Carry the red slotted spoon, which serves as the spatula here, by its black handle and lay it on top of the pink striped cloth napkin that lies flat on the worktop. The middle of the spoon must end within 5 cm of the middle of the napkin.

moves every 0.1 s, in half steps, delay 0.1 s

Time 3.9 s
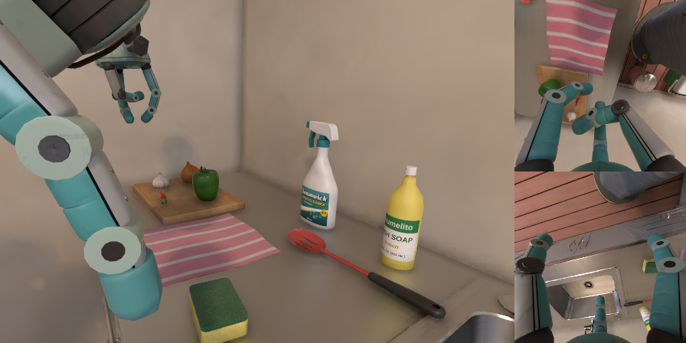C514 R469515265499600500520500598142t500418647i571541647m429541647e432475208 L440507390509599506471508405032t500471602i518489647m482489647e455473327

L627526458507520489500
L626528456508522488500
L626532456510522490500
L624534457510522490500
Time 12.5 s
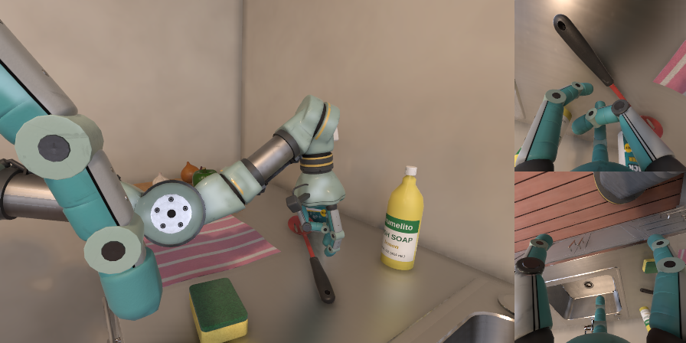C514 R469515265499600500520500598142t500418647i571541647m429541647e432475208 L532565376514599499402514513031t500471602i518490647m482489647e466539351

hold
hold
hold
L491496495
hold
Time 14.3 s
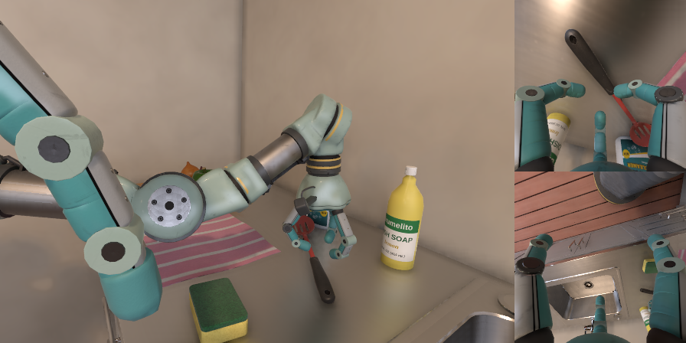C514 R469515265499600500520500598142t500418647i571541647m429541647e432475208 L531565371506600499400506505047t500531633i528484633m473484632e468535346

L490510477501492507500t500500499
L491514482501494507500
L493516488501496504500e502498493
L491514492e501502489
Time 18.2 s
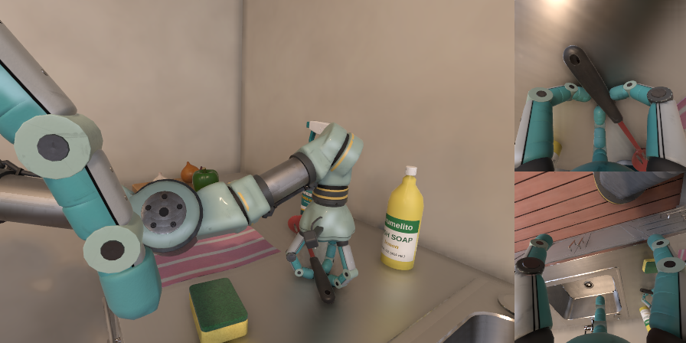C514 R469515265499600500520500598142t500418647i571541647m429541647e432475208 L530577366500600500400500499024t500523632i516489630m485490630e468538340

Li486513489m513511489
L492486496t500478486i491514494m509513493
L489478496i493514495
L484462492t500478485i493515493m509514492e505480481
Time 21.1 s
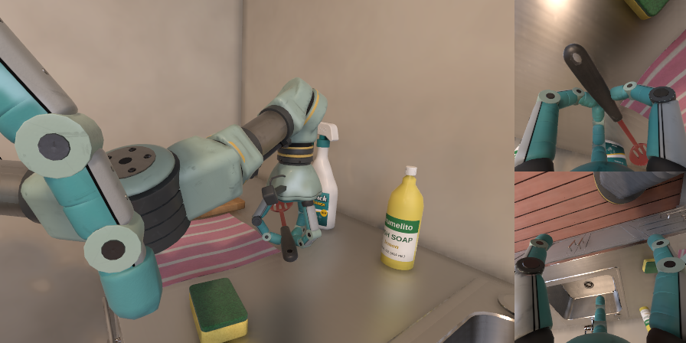C514 R469515265499600500520500598142t500418647i571541647m429541647e432475208 L513560366501600500400501500015t500523632i508492629m492492629e468522316

L368500523500518503500t500476479i499516494m504516492
L366504524501520502500t500476480m504517491
L368510523501520502500
L377518521501518502500m503517492
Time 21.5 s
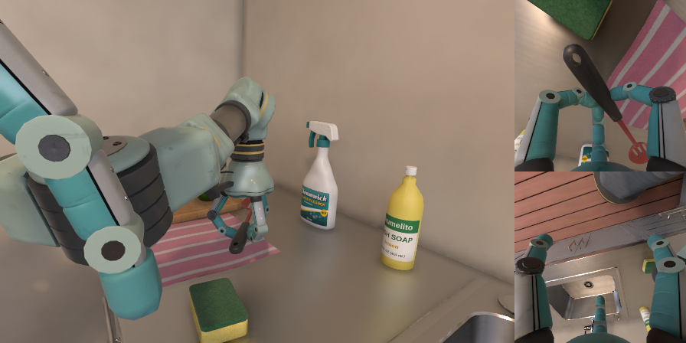C514 R469515265499600500520500598142t500418647i571541647m429541647e432475209 L492560370501600500400501509014t500523632i508492628m492492629e465519308

L388528520501516502500i500517496
L411540517501512502500
L434550514
L458552508
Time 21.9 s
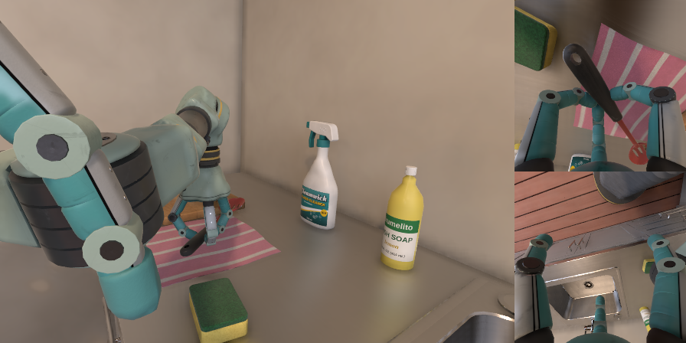C514 R469515265499600500520500598142t500418647i571541647m429541647e432475209 L474565374502600500402502518014t500523632i508492629m492492629e465519306

L475550504501502502500
L488538502
L493528501
Lt500476479i501517495m502517492
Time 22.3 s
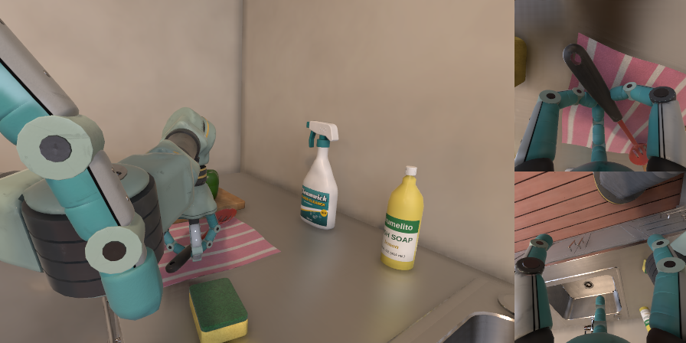C514 R469515265499600500520500598142t500418647i571541647m429541647e432475208 L469573375501600500402501520014t500523632i508492629m492492629e465526306

L496506498
hold
hold
hold
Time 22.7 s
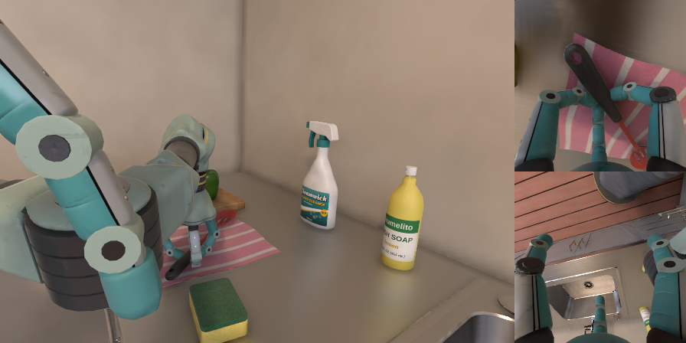C514 R469515265499600500520500598142t500418647i571541647m429541647e432475208 L469576375501600500402501520014t500523632i508492629m492492629e465528306

hold
hold
L499498498
L500498500
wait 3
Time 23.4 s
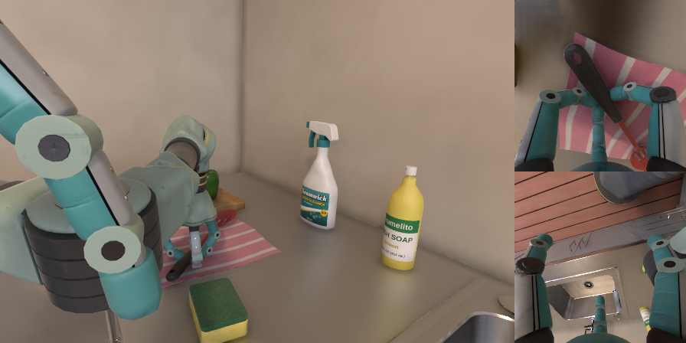C514 R469515265499600500520500598142t500418647i571541647m429541647e432475208 L469576375501600500402501520014t500523632i508492629m492492629e465528306

Lt500480486i499511497m503511495
Lt500493495i499503499m501504498
Lt500500501i501500500m499500500
Lt500501502i502500500m498500500
Lt500502505i503499500m497499500
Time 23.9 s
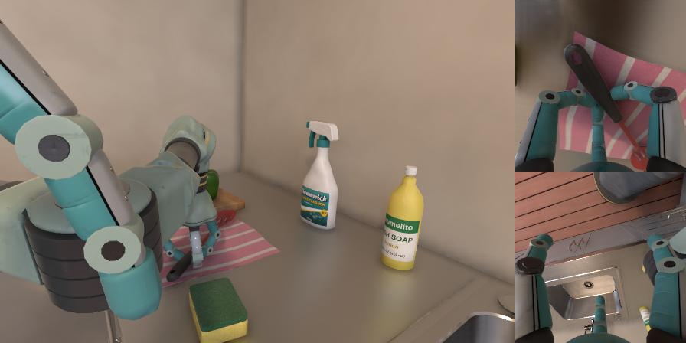C514 R469515265499600500520500598142t500418647i571541647m429541647e432475208 L469576375501600500402501520017t500525633i508490629m492491629e465528306

Lt500502506i504499500m496499500
Lt500508507i516494502m484494502
Lt500513506i520492503m479492503
Lt500515504i518494503m484494503
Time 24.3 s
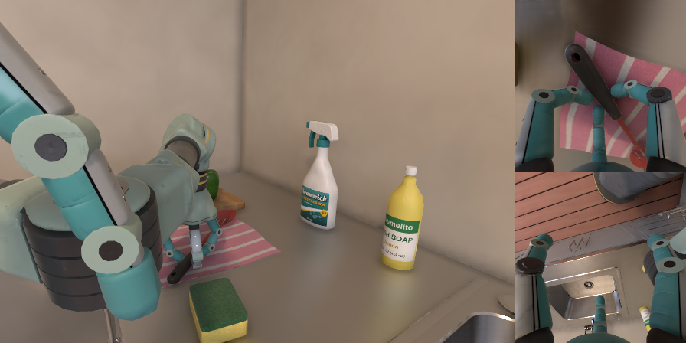C514 R469515265499600500520500598142t500418647i571541647m429541647e432475208 L469575375501600500402501520031t500527638i517487630m482488630e465528306

Lt500512499i507498501m494498501
Lt500505494
Lt500503494i498501500m501501500
L496498498t500499494
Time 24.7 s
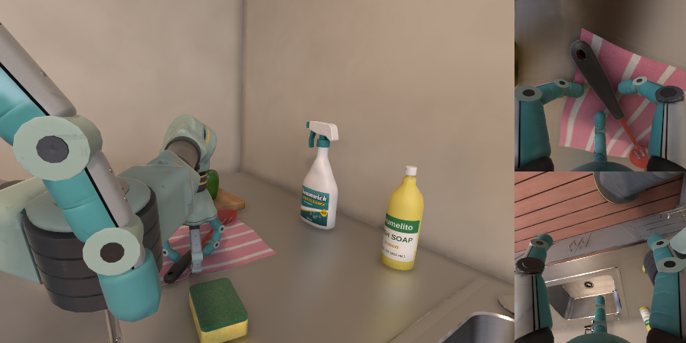C514 R469515265499600500520500598142t500418647i571541647m429541647e432475208 L469576375500600500402500520052t500537635i529483632m472484632e465528306

L496482498t500496498
L496464498t500495500
L492440496
L488420494
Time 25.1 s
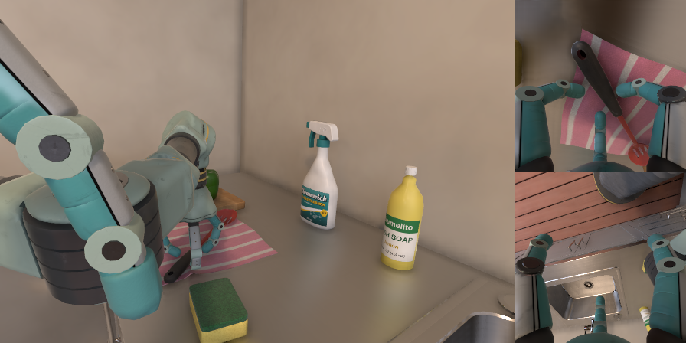C514 R469515265499600500520500598142t500418647i571541647m429541647e432475209 L469573375501600500402501520048t500533632i527484632m473484632e465526306

L477406490
L466402486
L458410482
L454422480
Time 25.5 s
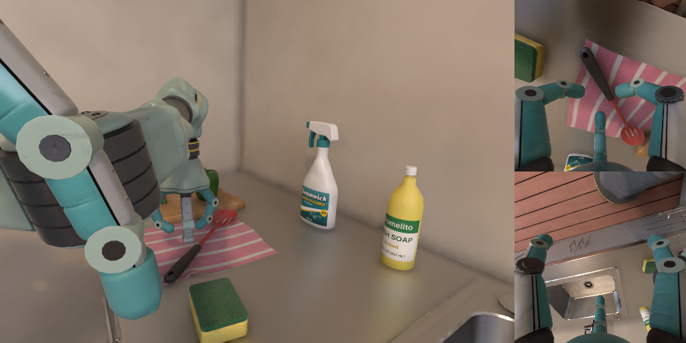C514 R469515265499600500520500598142t500418647i571541647m429541647e432475209 L465559374501600500402501519047t500532632i527484632m473484632e464514305

L455440479
L459456481
L472474487498500501500
hold
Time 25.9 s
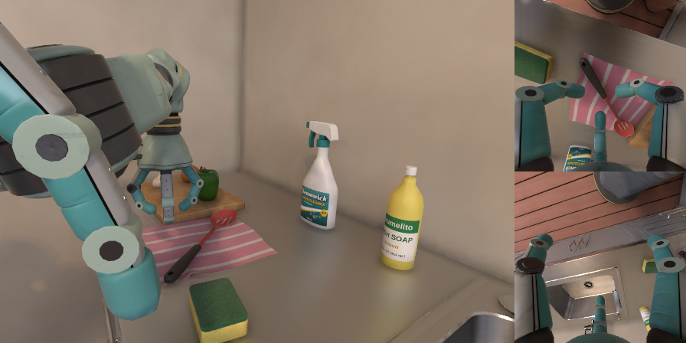C514 R469515265499600500520500598142t500418647i571541647m429541647e432475209 L459549370501600500402501520047t500532632i527484632m473484632e461503302

L493494498
hold
hold
hold
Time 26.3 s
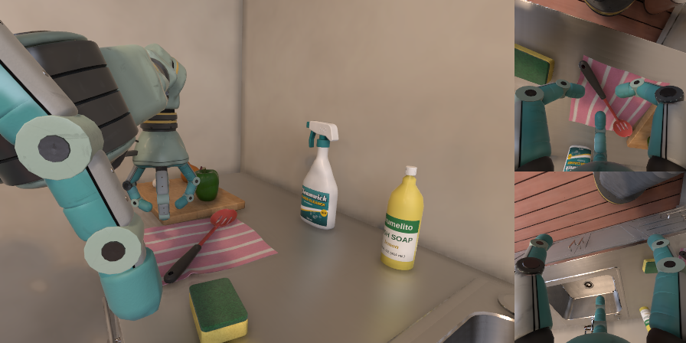C514 R469515265499600500520500598142t500418647i571541647m429541647e432475209 L458548370500600500402501520047t500532632i527484632m473484632e461501302

hold
hold
hold
hold
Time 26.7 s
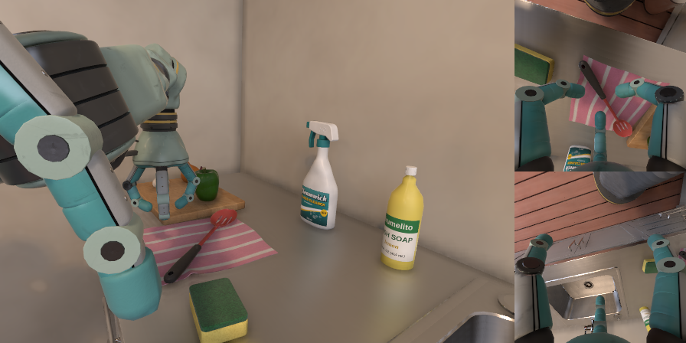C514 R469515265499600500520500598142t500418647i571541647m429541647e432475209 L458548370500600500402501520047t500532632i527484632m473484632e461501302

hold
hold
hold
hold
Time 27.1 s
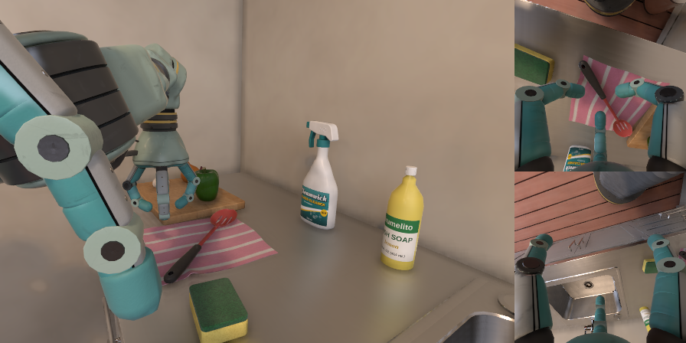C514 R469515265499600500520500598142t500418647i571541647m429541647e432475209 L458548370500600500402501520047t500532632i527484632m473484632e461501302

done
